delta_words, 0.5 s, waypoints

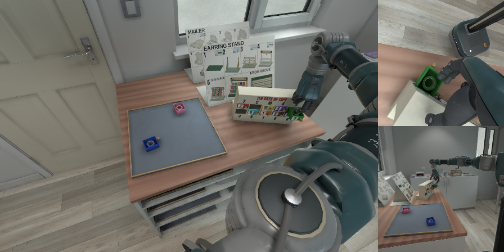R 451 439 539, 5 88 48, -9 48 -87, 65, tips 15 7 124, 23 87 126, 6 87 125, -10 40 66, -22 39 60. Base. Head -50 48. Camera 1419, 0 74 67, 100 0 0

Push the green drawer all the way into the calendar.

R down 7 near 3 tipaway 0 open 1t500500500i500500500m500500500r500500500l500500500 B500500500
